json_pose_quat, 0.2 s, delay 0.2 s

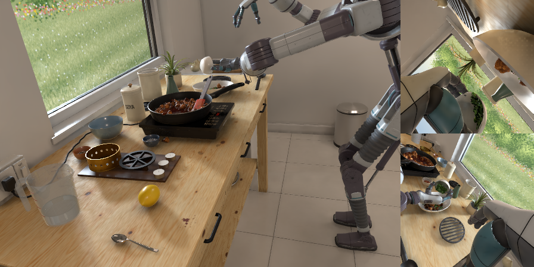R 682 -366 1214, 0 -1 -100, 82 57 -1, 119, tips 21 -14 152, 30 130 154, 6 130 155. L 837 -2 1041, 71 69 14, -69 72 0, 89, tips 22 -3 154, 30 -111 155, 6 -113 155. Base. Camera 302 1655 1461, 32 -84 -43, -95 -31 -10
{"right": {"position": [0.682, -0.366, 1.214], "rotation": [0.000, -0.461, -0.887, 0.003], "gripper": 0.119, "thumb": [0.021, -0.014, 0.152], "index": [0.030, 0.130, 0.154], "middle": [0.006, 0.130, 0.155]}, "left": {"position": [0.837, -0.002, 1.041], "rotation": [0.699, -0.244, 0.609, 0.283], "gripper": 0.089, "thumb": [0.022, -0.003, 0.154], "index": [0.030, -0.111, 0.155], "middle": [0.006, -0.113, 0.155]}, "base": [0.000, 0.000, 0.000]}

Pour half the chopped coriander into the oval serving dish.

{"right": {"position": [0.681, -0.366, 1.214]}, "left": {"gripper": 0.074, "thumb": [0.021, -0.019, 0.154], "index": [0.029, -0.101, 0.155], "middle": [0.006, -0.107, 0.154]}}
